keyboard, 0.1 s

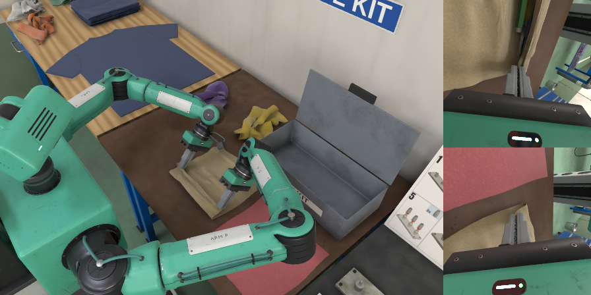R -19 980 702, -53 74 -42, -59 -67 -45, 2. L -155 980 879, -52 75 -40, -59 -66 -46, 2. Base. Camera 1012, -1 71 70, 100 2 0

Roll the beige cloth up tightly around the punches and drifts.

R> x2 L> x2
